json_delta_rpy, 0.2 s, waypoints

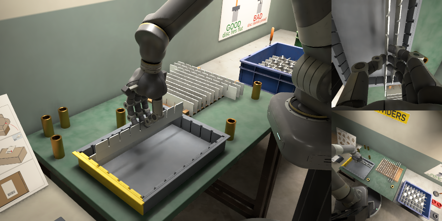R 547 -6 976, 11 -5 -99, 77 -63 12, 0, tips 0 -11 176, 30 9 178, 0 9 178, -30 10 178. Base. Camera 433 822 1501, 5 -86 -51, -100 -7 2

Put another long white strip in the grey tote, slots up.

{"arm": {"position": {"x": -0.3, "y": -0.1, "z": -8.7}, "rotation": {"roll": 0.0, "pitch": -0.1, "yaw": 0.0}, "thumb": {"thumb_x": 0.0, "thumb_y": 22.7, "thumb_z": -12.3}, "index": {"index_x": 0.0, "index_y": -12.7, "index_z": -5.8}, "middle": {"middle_x": 0.0, "middle_y": -11.1, "middle_z": -5.1}, "ring": {"ring_x": 0.0, "ring_y": -10.1, "ring_z": -4.6}}, "base": {"forward": 0.1, "left": 0.0, "turn_left": 0.0}}
